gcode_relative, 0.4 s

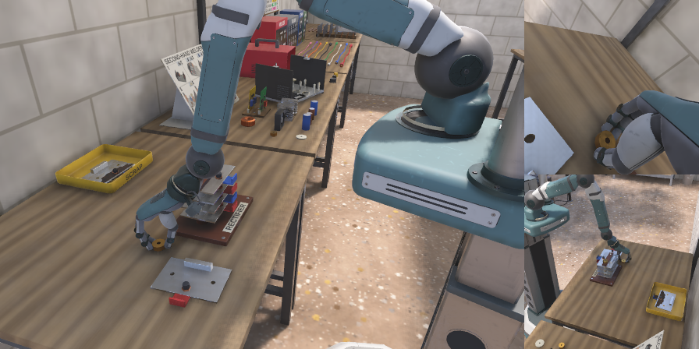R 514 288 18, 0 0 -100, 86 51 0, 22, tips 16 28 124, 24 65 125, 6 65 125. Base. Camera -23 687 552, 48 -73 -49, -83 -56 2

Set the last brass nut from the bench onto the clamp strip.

G91 G1 X-1.4 Y-5.9 Z43.3 A0.0 B0.0 C0.0 S7.0
M100 (thumb) 0.1 2.5 -0.5
M100 (index) 0.1 -1.8 -1.3
M100 (middle) 0.3 -2.4 -0.3
